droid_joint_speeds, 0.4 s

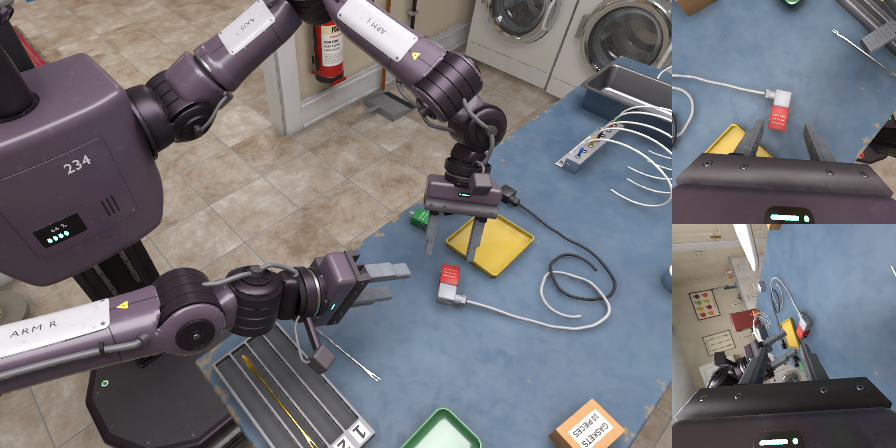R joints 102 6 -102 84 -13 -2 -159, 536 286 118, 29 88 -38, -23 -32 -92, 46. L joints -22 126 6 87 -43 49 70, 533 435 63, 24 -35 -90, -78 -62 3, 57. Torso joints 575. Camera 757 0 642, -51 43 -75, 66 75 -2

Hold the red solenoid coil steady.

[-0.07, -0.29, -0.29, -0.40, 0.57, -0.05, 0.13, 0.58, -0.20, 0.03, 0.11, -0.13, 0.18, 0.10, -0.11, 0.48, -0.001]
